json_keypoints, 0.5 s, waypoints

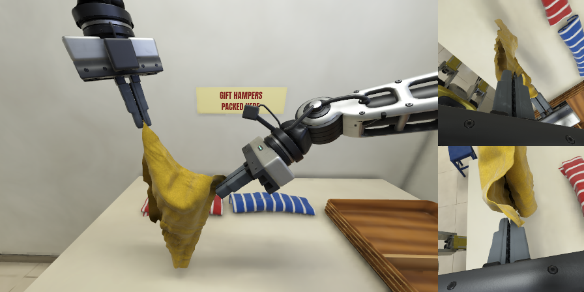R 375 -8 267, 0 76 -65, 100 0 0, 2. L 398 139 400, 6 -15 -99, 60 -79 16, 2. Base. Head 0 20. Camera 133 0 447, 94 0 -34, 0 -100 0
{"right": {"points": [375.1, -99.8, 345.1, 363.6, -8.4, 267.4, 385.4, -8.4, 267.3]}, "left": {"points": [390.8, 157.5, 518.4, 404.9, 130.9, 401.8, 391.9, 148.0, 398.3]}, "base": [0.0, 0.0, 0.000], "head": [-0.001, 0.351]}

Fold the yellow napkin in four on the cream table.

{"right": {"points": [373.1, -80.1, 386.0, 370.0, -3.2, 293.3, 390.0, -4.2, 294.0]}, "left": {"points": [389.4, 187.1, 508.6, 407.3, 159.5, 392.7, 391.6, 171.4, 389.2]}}
